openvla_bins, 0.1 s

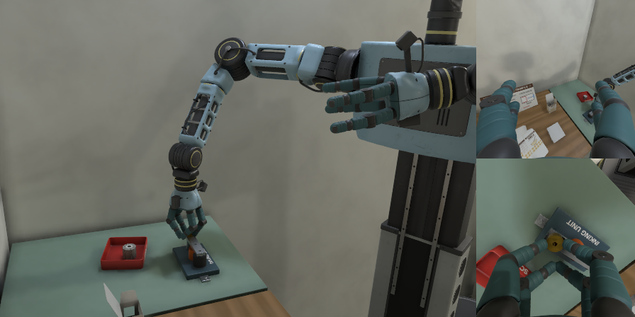R -145 206 1147, -3 96 29, 86 18 -48, 18, tips 19 -18 130, 19 17 131, -19 5 127, -19 -5 127. L 150 -83 646, -97 14 19, 14 -32 94, 112, tips 19 66 131, 19 -66 131, -19 -66 131, -19 66 131. Camera 620, 4 -95 -30

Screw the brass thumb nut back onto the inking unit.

126 127 131 126 172 142 8 128 128 128 128 128 128 128 128 128 128 128 128 128 128 128 128 128 128 255 128 128 128 128 128 128 128 128 128 128 128 128
